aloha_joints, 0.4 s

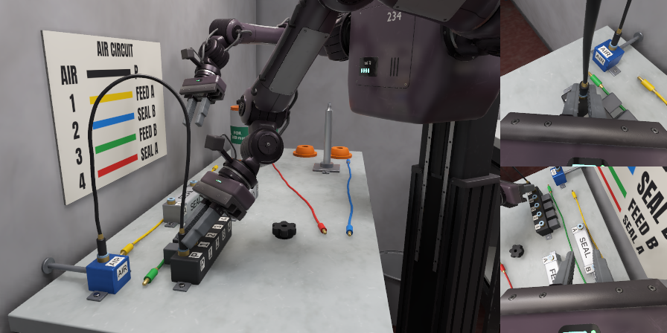R joints 63 97 -61 123 -53 14 -94, 457 -302 216, 43 45 -79, 63 -77 -10, 27. L joints 104 -4 -136 96 -63 -36 -153, 567 56 73, 75 19 -64, 24 -97 -1, 12. Torso joints 741. Base. Camera 699 656 356, -37 -89 -26, -92 38 -1
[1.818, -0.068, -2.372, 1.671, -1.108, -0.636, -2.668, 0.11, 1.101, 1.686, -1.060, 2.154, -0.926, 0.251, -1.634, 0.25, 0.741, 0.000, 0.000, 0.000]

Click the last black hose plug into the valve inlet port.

[1.821, -0.066, -2.368, 1.675, -1.112, -0.634, -2.667, 0.00, 1.100, 1.691, -1.063, 2.158, -0.921, 0.251, -1.634, 0.25, 0.742, 0.000, 0.000, 0.000]
